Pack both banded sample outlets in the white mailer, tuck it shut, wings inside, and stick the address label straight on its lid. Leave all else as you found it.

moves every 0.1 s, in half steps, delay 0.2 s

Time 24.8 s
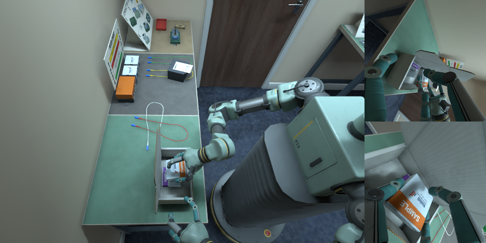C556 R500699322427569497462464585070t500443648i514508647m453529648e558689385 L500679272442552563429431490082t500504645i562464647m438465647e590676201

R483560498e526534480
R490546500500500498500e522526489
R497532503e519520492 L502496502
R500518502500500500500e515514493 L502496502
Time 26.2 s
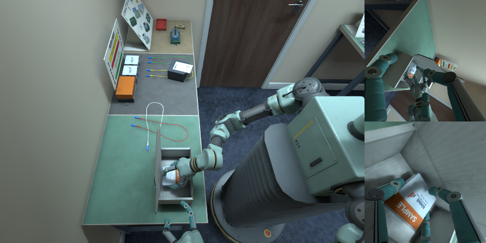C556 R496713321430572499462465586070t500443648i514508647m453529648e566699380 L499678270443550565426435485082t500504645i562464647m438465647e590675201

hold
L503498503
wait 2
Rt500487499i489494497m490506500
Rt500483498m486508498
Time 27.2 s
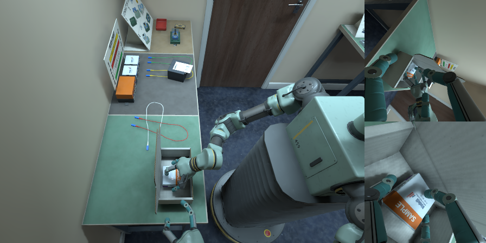C556 R496713322430572499462465586087t500424645i504502645m437538646e566699380 L499678270443550565426435485082t500504645i562464647m438465647e590675201

Rm501499500
Rt500501501
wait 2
R502498502500494500500 L490498502502506502500t500527503i493504500m507504500
R504500501500488500500 L476498503505510505500t500533502i490506500m510505500
R508504500500476500500 L452500507510518510500i490506500m510505500
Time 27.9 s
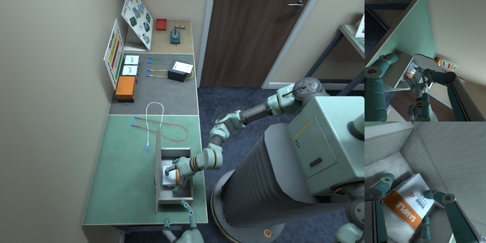C556 R496713321430572498462465585088t500423647i504502644m436538646e566699381 L498678270443550565426435485083t500509646i561465647m439465647e590675201

R510508498498466502500 L436502514513524513500i490506500m510505500
R512510497498460502500 L428504528515524513500i490506500m510506500
R512510497498460502500 L436502545513520511500i490506500m510506500
R510506498500466502500 L455500563i490506500m510506500
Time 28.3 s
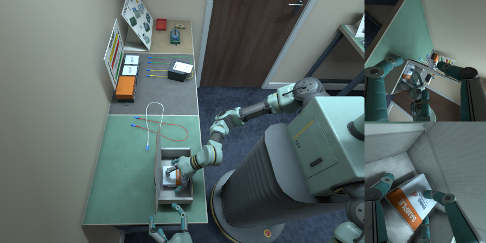C556 R497715321431571486448465578088t500423647i504502644m436538646e566698388 L489679272449542575428431489082t500537647i548473647m452472647e582678209

R510508498500474500500i500498498 L479498570i490506500m510506500
Ri498495497 L504498565500498502500i490506500m510506500
Ri496492495 L527498549500494502500t500492498i491505498m508505498
Ri493490494 L546500533500488500500t500500501i498501500m502501500
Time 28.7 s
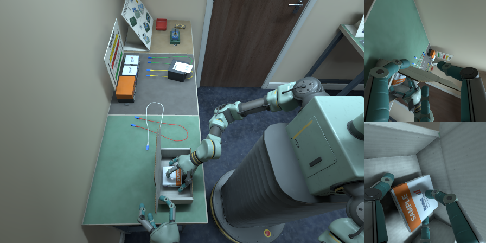C556 R498715320433570475437464568091t500423647i507505645m436538646e566696395 L483679283451537579430429490065t500537647i536479647m464479647e576680217

Rt500498500i491488493 L560500521500484500500t500495499i493504498m507504498
Rt500494498i489489493 L566500522500478500500t500504501i499499501m501500501
Ri490491494 L566500530500472500500i498499501
Rt500501500i490493495 L559500544500466500500m498499501e531540509
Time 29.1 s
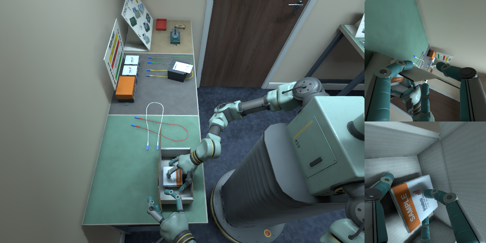C556 R498715320433570475436464568091t500419646i504500643m436538646e566696395 L493680287443538573432429483055t500534646i533483646m470482646e582684214

Rt500504501i491495496 L550498557500460500500
Ri491497497 L533496566502458500500i497498500
Rt500503501i492499498 L518494572502456502500i496498500
Ri494500497 L502494573502456502500i495498500
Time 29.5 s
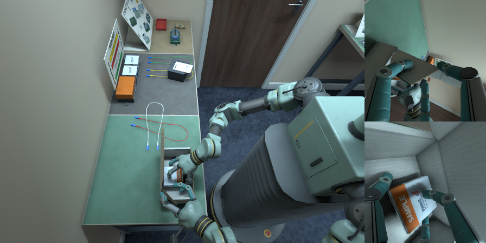C556 R498715320433570474436464568088t500421646i503500644m436538646e565696395 L500680294430538560436429471059t500537647i535483647m468482647e586691217

Ri495501497 L493496571502458500500i494498499
Ri497501496 L490496558502466500500i494498499
Ri498501497 L494496538500478500500i494498499
Ri498501497 L512498506500496500500
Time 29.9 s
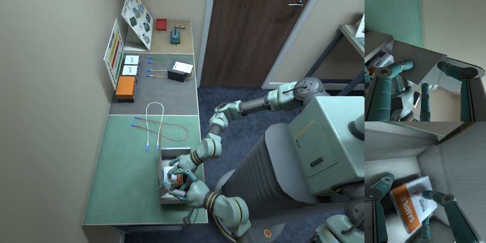C556 R498715319434570474436464568088t500423647i503502644m436538646e566696395 L499680305418538543445429456059t500537647i533481647m468481647e581700235

L528498477498512500500e519494457
R500502502i496500499e495494503 L543498445496522501500e537478410
R500496502i495499501 L549498425494526499500i498501500e548464385
R501480504i491497500 L548498420490526500500i499501500
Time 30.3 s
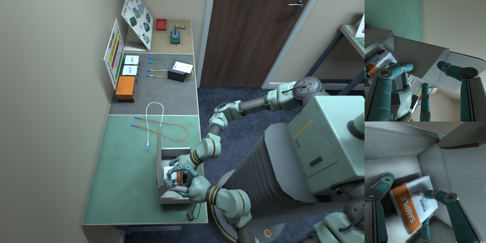C556 R498715320434570474436464568089t500423647i505503643m436538646e565696395 L502680303419538544444428458057t500537647i530480647m468481647e583700232

R502462508500500500500i491497499 L543500425486526501500i501501500
R504438516500498500500i494497499 L529506457480526502500i503501500
R508420527498496502500i502500501 L515514495476526503500
R516408544497492505500i506502501 L501524539469528507500
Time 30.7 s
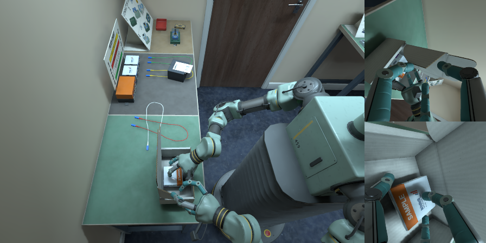C556 R498711320434571474435464567087t500423647i497500643m436538646e564693396 L510680290426541553439425473057t500537647i530481647m468481647e592692213

R526406560496488509500i506502501e493460569 L489532568465528508500
R532412581494484512500 L482534584461528509500
R536422598493480514500 L481536588461528509500e431498567
R538434614489476515500i501501500 L481534590461528509500e432496571
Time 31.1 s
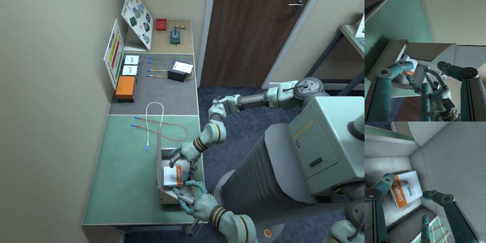C556 R501695329433567469433463564087t500423647i502502644m436538646e562687407 L508686299433549556440420497058t500537647i532482647m468482647e585689216

R535444621487476515500 L483536590461528509500e435494574
R524454616484480510500 L483536588463528508500e437490574
R511462602478488501500 L481540580465528508500e444490570
R490470582471496490500 L481548564471526507500e462496558
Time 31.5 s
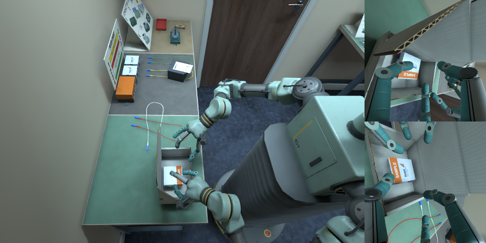C556 R507685348433559455428462558088t500423647i503502644m436538646e574682431 L505693314439558554446420525058t500537647i532482647m468482647e574688228

R475476569467504479500 L481556545479524505500e479504544
R466480559463506473500 L483560524488520503500
R466482557463508471500 L486560509494518501500
R466482557461508472500 L490550500498514500500
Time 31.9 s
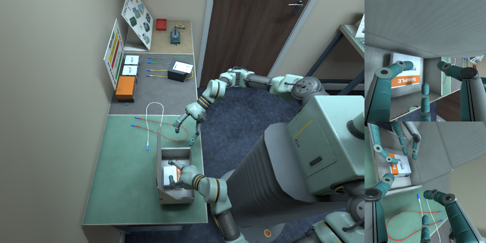C556 R504681361438556444425480563088t500423647i503502644m436538646e582676443 L502702324445564554454423544058t500537647i532482647m468482647e569689236

R465482555463510473500 L493536497500510500500
R470486550468508476500 L495522497
R476488540473506481500 L498512498500504500500
R485490526483504487500 L500506498
